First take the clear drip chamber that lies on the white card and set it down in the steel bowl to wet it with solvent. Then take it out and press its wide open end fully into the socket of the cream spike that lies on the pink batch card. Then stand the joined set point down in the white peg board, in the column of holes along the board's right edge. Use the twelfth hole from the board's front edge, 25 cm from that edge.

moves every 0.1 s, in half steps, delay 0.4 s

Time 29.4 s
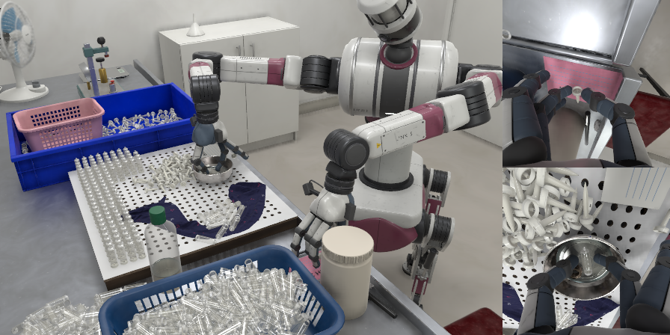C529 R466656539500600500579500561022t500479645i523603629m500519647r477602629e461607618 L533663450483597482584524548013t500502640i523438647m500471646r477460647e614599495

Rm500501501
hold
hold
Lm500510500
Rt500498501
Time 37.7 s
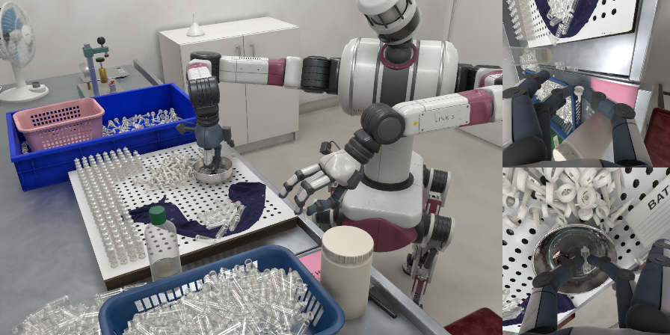C529 R469655539504599513525486596004t500488643i523599632m500509645r477601630e461605610 L526641459437577486572564526012t500504641i523438647m500474648r477460647e640591485

Ri500499501r500495504
Ri500497503r500494505
Ri500495504m500497499r500494505
Ri500497502r500495504
Ri500498502r500495504
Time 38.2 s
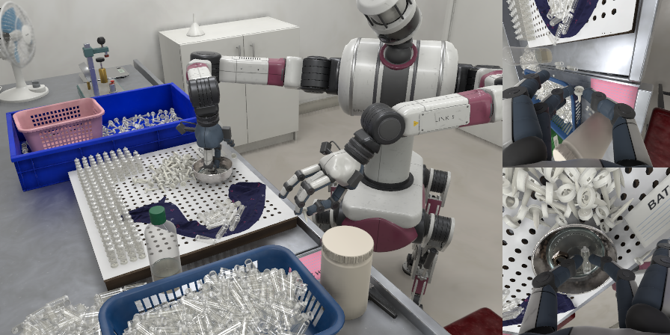C529 R469655539504599513525486596006t500486645i523600631m500510646r477601630e461605610 L526641459437577486572564526012t500504641i523438647m500474648r477460647e640591485

Ri500497502
Rt500502499
Ri500498501
R500500500500504500500i500498501
R498500500500510500500i500498501r500501499
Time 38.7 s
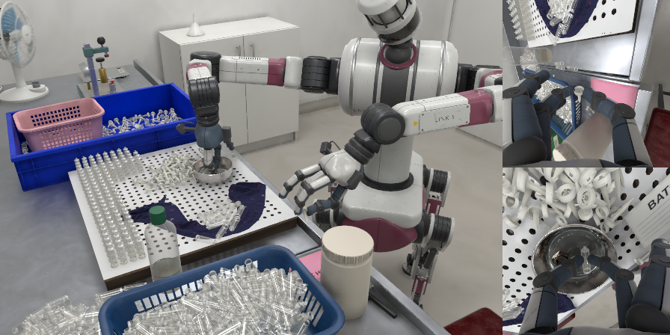C529 R469655539504599513525486596004t500487644i523596635m500509645r477593637e461605610 L526641459437577486572564526012t500504641i523438647m500474648r477460647e640591485

R496500500500518500500
R496500500500524500500r500500499
R496500500500528500500r500499501
R496500500500530500500
R496500500500530500500r500499501
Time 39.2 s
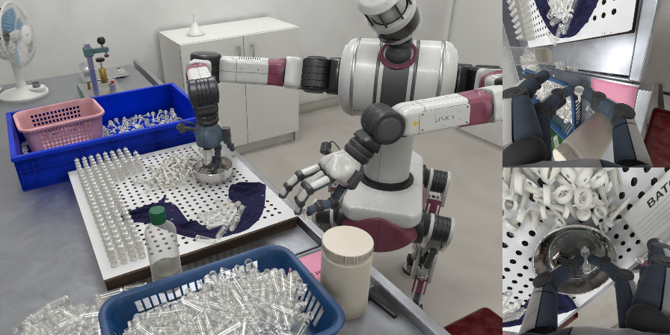C529 R468655539504599513529486595004t500488644i523591638m500509645r477592638e461605610 L526641459437577486572564526012t500504641i523438647m500474648r477460647e640591485

R496500498500530500500r500499500
R496500498500528500500r500501499
R494500501500528500500r500500499
R494500501500530500500
R496500500500530500500r500499500
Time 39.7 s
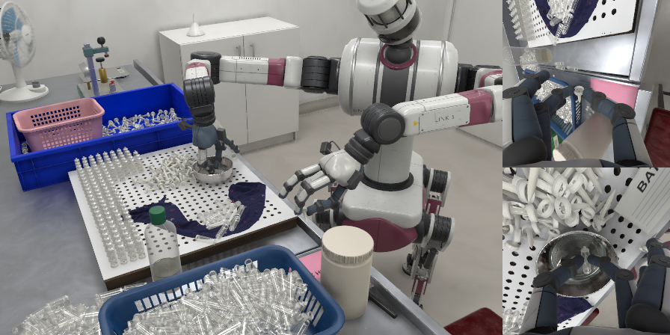C529 R467655539507599512552486584004t500488644i523591638m500509645r477591638e461606611 L526641459437577486572564526012t500504641i523438647m500474648r477460647e640591485

R496500498500526500500
R496500500500520500500
R498500500500512500500
hold
Rt500501500
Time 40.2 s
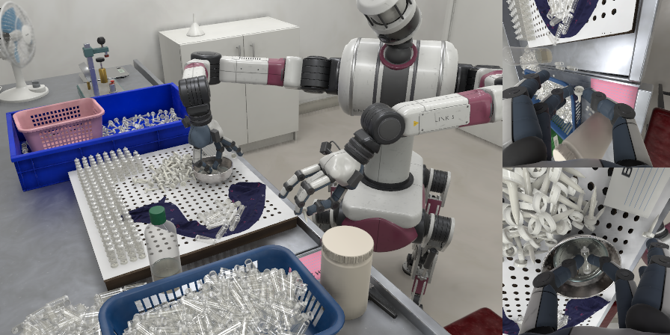C529 R466655539510599509572486567004t500488644i523591638m500509645r477590638e461606612 L526641459437577486572564526012t500504641i523438647m500474648r477460647e640591485

hold
hold
Rm500499500
Rt500500499m500501500
Rt500499500m500502500
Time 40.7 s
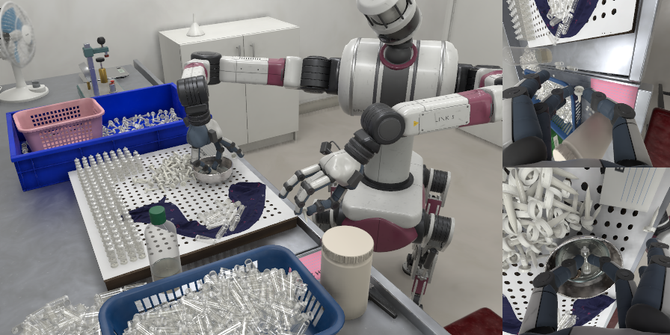C529 R466655539511599509577486562004t500487644i523591638m500509645r477590638e461606613 L525641459437577486572564526012t500504641i523438647m500474648r477460647e640591485

Rt500497500m500503500
Rt500496500m500503500
Rt500497500i500501499m500503500r500502499
Rt500497500i500506496m500503500r500507496
Ri500508494m500503501r500509494
